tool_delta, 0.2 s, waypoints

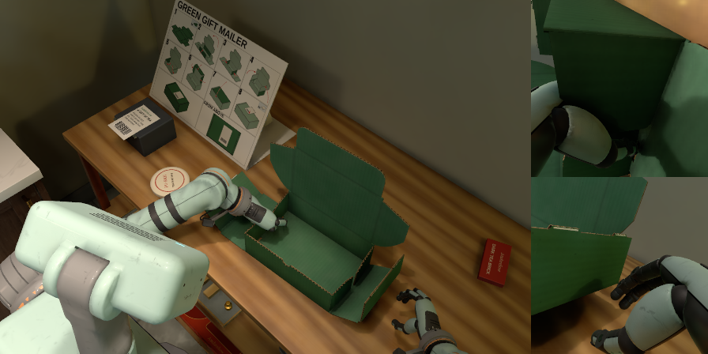R 256 986 487, -38 79 47, 34 -35 87, 36, tips 13 15 104, 18 63 105, 3 63 105. L 12 1029 733, 39 81 45, -79 5 61, 0, tips 10 -30 104, 17 -40 105, 2 -40 103. Base. Camera 1865, -1 76 65, 100 1 0

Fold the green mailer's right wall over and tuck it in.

R499497522492507533500t500500500m500500500 L505500507500501500500t506470486i499518491m502507496 B500500500
